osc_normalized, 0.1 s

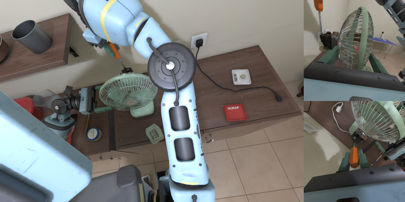R 598 -158 406, 1 -1 -100, -78 63 -1, 25. L 480 -63 282, -13 -99 -7, -99 13 -1, 93. Base. Camera 170 -266 786, 42 6 -91, -26 -95 -18

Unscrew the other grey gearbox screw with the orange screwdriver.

[-0.005, -0.003, -0.005, 0.005, -0.005, -0.348, 1.00, 0.000, 0.000, 0.000, 0.000, 0.000, 0.000, -0.68, 0.000, 0.000, 0.000]
